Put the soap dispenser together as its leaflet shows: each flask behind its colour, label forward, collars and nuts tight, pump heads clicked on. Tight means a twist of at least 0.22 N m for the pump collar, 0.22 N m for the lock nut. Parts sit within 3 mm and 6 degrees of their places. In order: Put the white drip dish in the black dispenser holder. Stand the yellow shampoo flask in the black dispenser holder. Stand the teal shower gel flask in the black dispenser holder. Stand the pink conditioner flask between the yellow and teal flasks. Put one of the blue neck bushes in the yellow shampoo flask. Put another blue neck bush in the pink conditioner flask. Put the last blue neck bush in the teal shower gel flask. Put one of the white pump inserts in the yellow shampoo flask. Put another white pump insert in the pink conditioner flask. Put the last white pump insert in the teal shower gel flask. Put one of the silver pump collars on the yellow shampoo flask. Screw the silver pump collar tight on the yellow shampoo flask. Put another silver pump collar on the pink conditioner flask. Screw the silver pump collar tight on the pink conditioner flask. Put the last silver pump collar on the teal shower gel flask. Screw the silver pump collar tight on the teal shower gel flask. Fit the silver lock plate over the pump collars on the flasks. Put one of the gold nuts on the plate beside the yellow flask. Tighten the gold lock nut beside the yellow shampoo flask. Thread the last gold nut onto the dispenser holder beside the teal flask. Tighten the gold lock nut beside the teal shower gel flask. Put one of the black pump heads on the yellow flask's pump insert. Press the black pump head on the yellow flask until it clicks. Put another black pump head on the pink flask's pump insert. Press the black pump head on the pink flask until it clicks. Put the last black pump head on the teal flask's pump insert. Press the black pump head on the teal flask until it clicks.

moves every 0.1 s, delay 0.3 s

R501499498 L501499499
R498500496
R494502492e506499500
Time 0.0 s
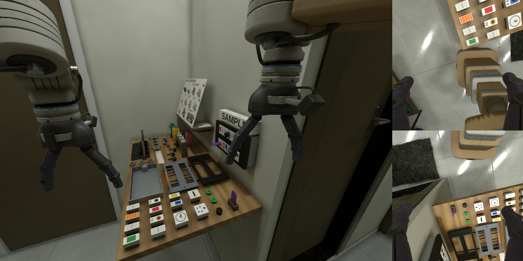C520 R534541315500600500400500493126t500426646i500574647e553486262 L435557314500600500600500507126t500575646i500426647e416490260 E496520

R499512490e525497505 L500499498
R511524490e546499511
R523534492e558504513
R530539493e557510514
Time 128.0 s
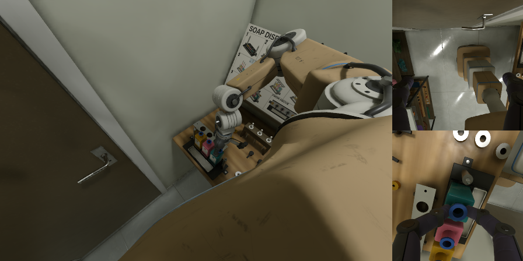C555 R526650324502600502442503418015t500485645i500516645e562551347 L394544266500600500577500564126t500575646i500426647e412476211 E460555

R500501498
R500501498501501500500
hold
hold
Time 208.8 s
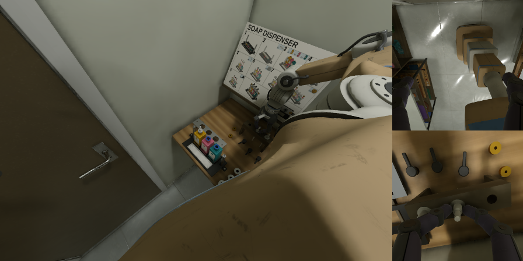C555 R582653357500600500458500591013t500484646i500514647e603542327 L403556254512598486577500564126t500575646i500426647e399483208 E460555

Rt500510494i500483491
Rt500515492i500476487
Ri500478489
hold
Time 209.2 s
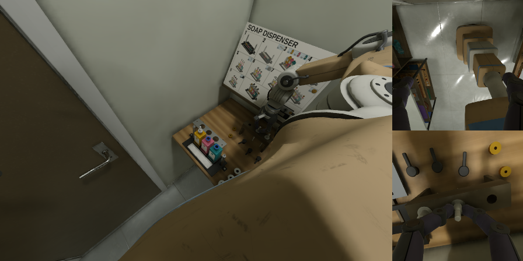C555 R582653357500600500458500591009t500487647i500512647e603542327 L403556254512598486577500564126t500575646i500426647e399483208 E460555

hold
hold
hold
hold
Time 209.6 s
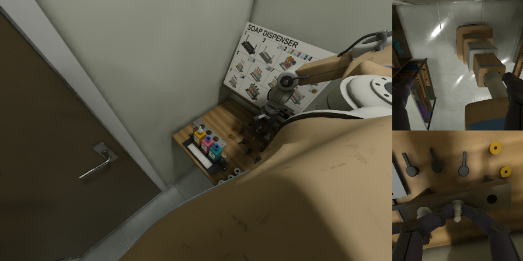C555 R582653357500600499458500591007t500488646i500511646e603542327 L403556254512598486577500564126t500575646i500426647e399483208 E460555

hold
hold
hold
hold
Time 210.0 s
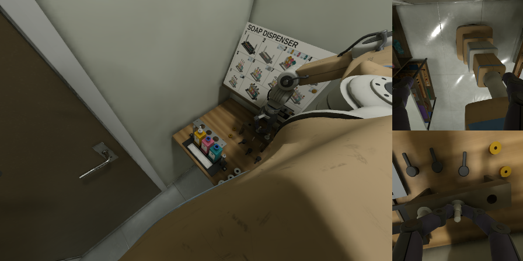C555 R582653357500600500458500591007t500488646i500511646e603542327 L403556254512598486577500564126t500575646i500426647e399483208 E460555

hold
hold
hold
hold
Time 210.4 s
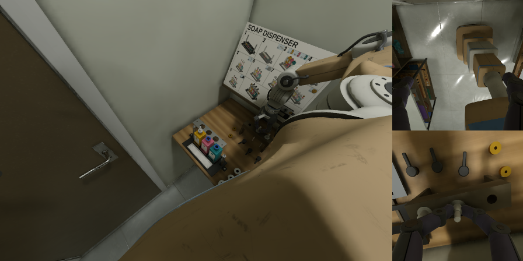C555 R582653357500600500458500591007t500488646i500511646e603542327 L403556254512598486577500564126t500575646i500426647e399483208 E460555

hold
hold
hold
hold
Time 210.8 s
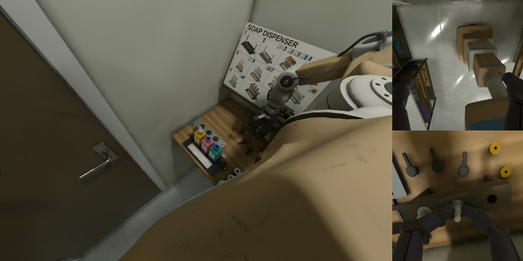C555 R582653357500600500458500591007t500488646i500511646e603542327 L403556254512598486577500564126t500575646i500426647e399483208 E460555

hold
hold
R500489498e504499496
R500475498e510496490
